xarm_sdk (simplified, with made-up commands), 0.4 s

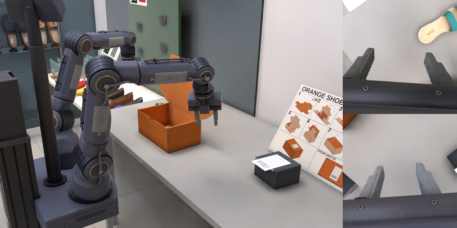R 448 -332 208, 29 22 -93, 75 -66 8, 50. L 477 348 181, 8 12 -99, 83 -57 0, 80. Base. Camera -317 -1330 738, 49 79 -37, 85 -53 -1
right.set_servo_cartesian([447.5, -331.9, 207.6, 175.0, -20.7, 50.6])
right.set_gripper_position(388)
left.set_servo_cartesian([477.2, 347.7, 181.5, -179.8, -8.5, 55.6])
left.set_gripper_position(616)
base.move(0.0, 0.0, 0.0)

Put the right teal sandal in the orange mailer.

right.set_servo_cartesian([447.9, -332.1, 207.5, 175.1, -20.7, 50.6])
left.set_servo_cartesian([586.3, 376.7, 170.7, -179.5, -9.9, 73.3])
base.move(0.1, -0.1, 0.0)
